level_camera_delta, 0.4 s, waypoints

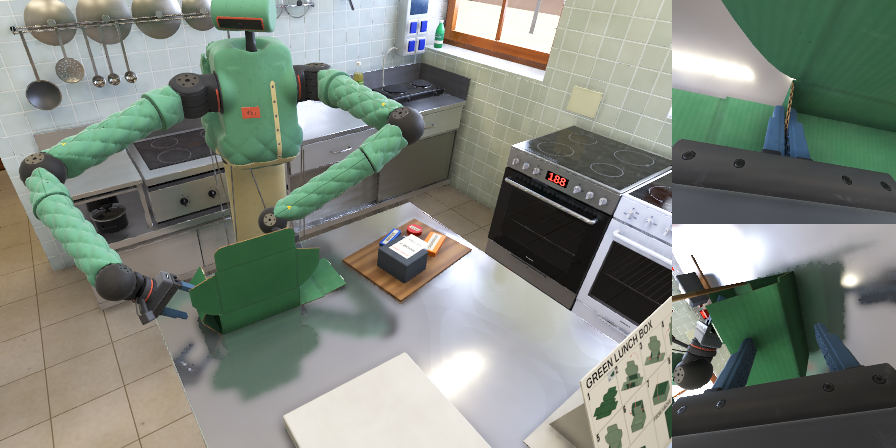R -383 846 843, 64 68 35, -60 73 -33, 72. L -112 886 957, 34 69 -63, -88 0 -48, 2. Base. Camera 938, 1 57 82, 100 -1 0

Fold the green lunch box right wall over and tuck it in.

R552496536493500511500 L500507500501500500498 B500500500
